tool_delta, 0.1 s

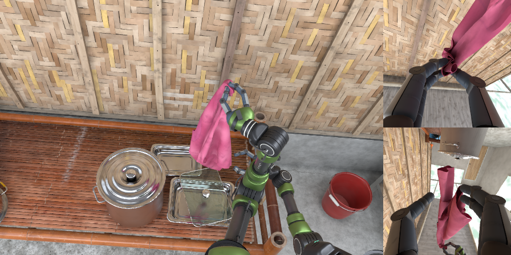R 329 1416 858, -100 -4 3, -4 25 -97, 50, tips 0 -34 146, 12 33 146, -12 33 147. L 193 828 788, -27 -21 94, -90 41 -16, 0, tips 0 6 146, 12 -7 148, -12 -6 147. Camera 1783, 6 80 60, 100 -7 0

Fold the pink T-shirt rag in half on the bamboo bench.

R504500502502487523501t500500500i500501500m500500500 L501500498495496501500t500469479i500526486m500524486
